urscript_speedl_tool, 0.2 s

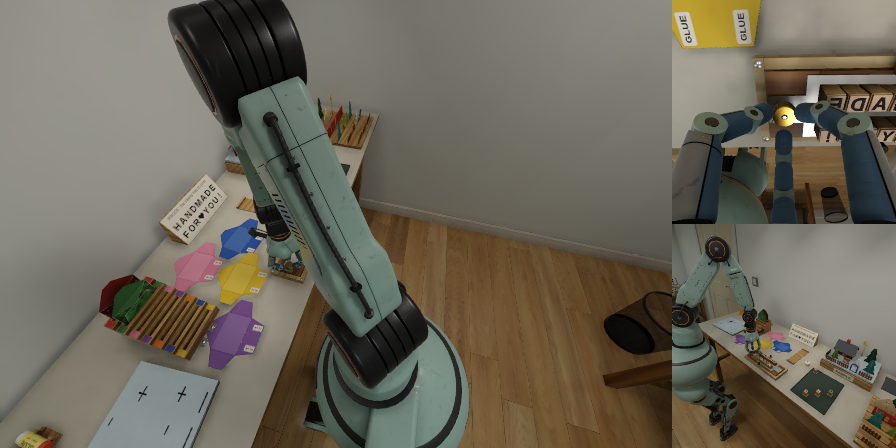R -144 674 403, 0 100 1, 74 0 67, 24, tips 0 -20 147, 18 10 146, -17 10 147. Base. Head -73 51. Camera 728, 0 77 64, 100 0 0

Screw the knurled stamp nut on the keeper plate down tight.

speedl(in_tool([0.000, 0.000, 0.000, 0.01, 0.02, -2.06]), a=5)
rq_move(212)
set_thumb([0.000, 0.000, 0.000])
set_index([0.000, 0.000, 0.000])
set_middle([0.000, 0.000, 0.000])
set_base([0.000, 0.000, 0.00])
set_head([0.00, 0.00])
